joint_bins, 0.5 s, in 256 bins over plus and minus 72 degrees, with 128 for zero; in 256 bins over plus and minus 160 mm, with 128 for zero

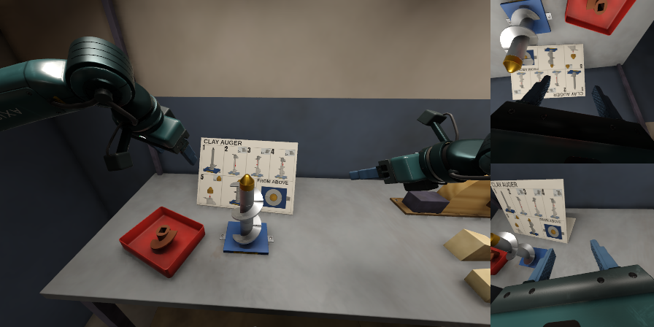R joints 117 82 -100 127 -101 56 31, 476 -283 1186, 73 27 -64, 34 -94 0, 68. L joints 116 52 -85 120 -96 90 -132, 462 188 1235, 58 -2 -81, 28 94 18, 80. Torso joints 457. Base. Camera 120 5 1410, 87 4 -50, 5 -100 0

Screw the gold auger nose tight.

done
